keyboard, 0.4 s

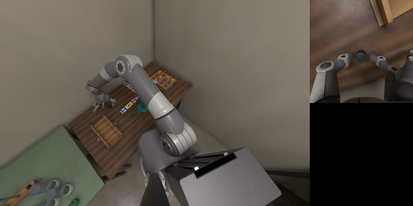R -429 844 464, 0 100 0, -96 0 -29, 48, tips 0 -37 176, 30 125 157, 0 34 178, -30 125 156. Base. Camera 869, 0 86 50, 100 0 0

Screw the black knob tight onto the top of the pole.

> x10 thumb 0 2 0 middle 0 -2 0
